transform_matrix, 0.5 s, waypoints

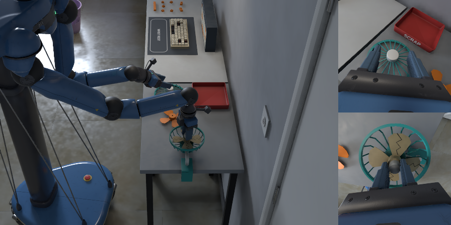R 647 -15 864, 0 0 -100, 52 -85 0, 28. L 501 363 849, 68 49 -55, 59 -81 0, 62. Camera 730 -1404 2251, -9 74 -67, 99 13 1
right matrix: 0.852 0.524 -0.002 0.647 0.524 -0.852 0.000 -0.015 -0.002 -0.001 -1.000 0.864; gripper: 0.028
left matrix: 0.444 0.590 0.675 0.501 0.327 -0.808 0.490 0.363 0.834 0.004 -0.551 0.849; gripper: 0.062

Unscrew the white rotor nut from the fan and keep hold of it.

right matrix: 0.732 0.682 -0.002 0.648 0.682 -0.732 -0.001 -0.015 -0.002 -0.001 -1.000 0.865; gripper: 0.000
left matrix: 0.444 0.590 0.675 0.501 0.328 -0.808 0.490 0.363 0.834 0.003 -0.552 0.849
